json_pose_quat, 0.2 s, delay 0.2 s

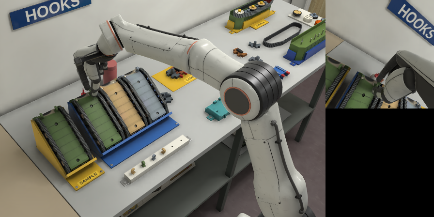R 765 -123 979, -1 3 -100, 94 -33 -2, 6, tips 21 47 177, 22 86 178, 9 62 105, -14 57 94, -30 55 85. Camera 83 585 1773, 37 -65 -67, -84 -54 6
{"arm": {"position": [0.765, -0.123, 0.979], "rotation": [0.014, -0.816, -0.577, -0.004], "gripper": 0.006, "thumb": [0.021, 0.047, 0.177], "index": [0.022, 0.086, 0.178], "middle": [0.009, 0.062, 0.105], "ring": [-0.014, 0.057, 0.094], "little": [-0.030, 0.055, 0.085]}}

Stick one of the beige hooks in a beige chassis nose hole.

{"arm": {"position": [0.742, -0.118, 1.012], "thumb": [0.021, 0.046, 0.177]}}
